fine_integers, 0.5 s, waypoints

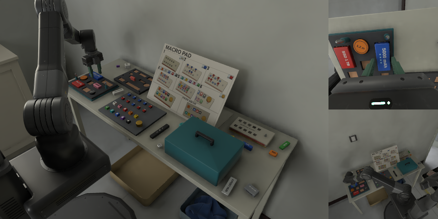R 519 485 46, 0 0 -100, 100 2 0, 46. Base. Camera -116 -669 759, 57 54 -62, 68 -73 -1
51864,48487,4564,21931,22477,1,4636,0,0,0

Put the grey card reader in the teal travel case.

51449,37180,8564,21920,22449,-21,4336,3,2,3
